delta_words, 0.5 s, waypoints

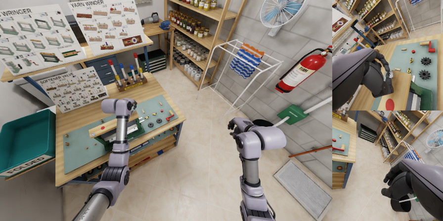R 357 560 257, 2 100 5, 14 -5 99, 16, tips 15 31 124, 22 63 125, 5 62 125, -11 40 66, -27 38 59. L -228 624 435, -1 100 5, -26 5 -96, 9, tips 15 -28 109, 22 -59 111, 5 -44 65, -12 -42 57, -28 -39 52. Base. Head 0 55. Camera 852, 0 82 57, 100 0 0

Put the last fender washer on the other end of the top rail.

R right 0t500500500i500500500m500501501r500500500l500500500 L down 12 away 1 close 9t501495498i500505497m500500500r500501501l500501501 B500500500
